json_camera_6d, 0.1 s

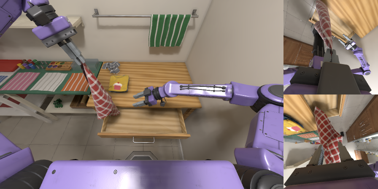R -35 37 573, -86 30 41, 0 81 -58, 47. L -231 -129 369, 32 67 67, 88 -48 6, 6. Base. Head 0 54. Camera 1546, 0 -58 -81
{"right": {"position": [-0.035, 0.037, 0.573], "rotation": [0.508, 0.500, 0.702, 0.002, 0.814, -0.581], "gripper": 0.047}, "left": {"position": [-0.231, -0.129, 0.369], "rotation": [-0.358, -0.565, 0.743, 0.875, -0.480, 0.057], "gripper": 0.006}, "base": [0.000, 0.000, 0.000], "head": [0.001, 0.951]}

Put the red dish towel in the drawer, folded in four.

{"right": {"position": [-0.039, 0.042, 0.576], "rotation": [0.469, 0.512, 0.719, 0.002, 0.814, -0.581], "gripper": 0.047}, "left": {"position": [-0.229, -0.131, 0.370], "rotation": [-0.197, -0.645, 0.739, 0.945, -0.326, -0.032], "gripper": 0.007}, "base": [0.000, 0.000, 0.000], "head": [0.003, 0.950]}
